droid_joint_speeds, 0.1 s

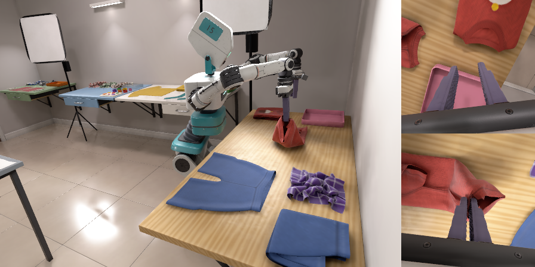R joints 127 39 -114 91 -68 92 59, 494 -236 941, 6 -8 -99, -23 -97 6, 6. L joints 113 28 -99 66 -72 100 -127, 558 208 944, 0 0 -100, -27 96 0, 38. Torso joints 213. Base. Camera 415 -1455 1369, -27 89 -38, 96 26 -8

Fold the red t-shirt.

[-0.03, -0.38, 0.10, -0.26, 0.09, 0.07, 0.12, 0.94, 0.00, 0.01, 0.00, 0.00, 0.00, 0.00, -0.01, 0.70, 0.000, 0.000, 0.000, 0.00]
